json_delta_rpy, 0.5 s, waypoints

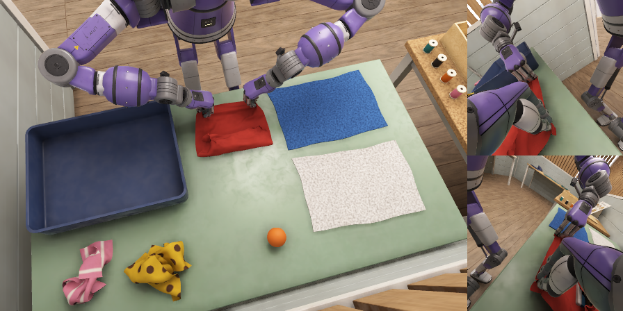R 293 -87 39, -5 0 -100, 1 100 0, 0, tips 15 35 124, 21 46 124, 4 45 124, -13 47 122. L 297 99 41, -5 0 -100, 1 100 0, 0, tips 12 -41 125, 21 -50 125, 3 -49 126, -12 -47 122. Base. Camera 883 -133 1040, -36 10 -93, 25 97 1

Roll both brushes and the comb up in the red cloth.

{"right": {"position": {"x": 29.2, "y": -4.5, "z": 36.0}, "rotation": {"roll": -0.3, "pitch": 8.2, "yaw": -0.1}, "thumb": {"thumb_x": 3.9, "thumb_y": 29.4, "thumb_z": -13.2}, "index": {"index_x": -2.7, "index_y": -17.0, "index_z": -9.0}, "middle": {"middle_x": 0.9, "middle_y": -7.4, "middle_z": -4.3}, "ring": {"ring_x": 0.0, "ring_y": -0.1, "ring_z": 0.0}}, "left": {"position": {"x": 30.2, "y": -3.0, "z": 35.3}, "rotation": {"roll": 0.4, "pitch": 8.2, "yaw": 0.0}, "thumb": {"thumb_x": 7.2, "thumb_y": -33.7, "thumb_z": -16.9}, "index": {"index_x": -1.3, "index_y": 18.2, "index_z": -8.9}, "middle": {"middle_x": 2.4, "middle_y": 11.6, "middle_z": -6.4}, "ring": {"ring_x": 0.0, "ring_y": 0.1, "ring_z": 0.0}}, "base": {"forward": -0.2, "left": 0.0, "turn_left": 0.0}}
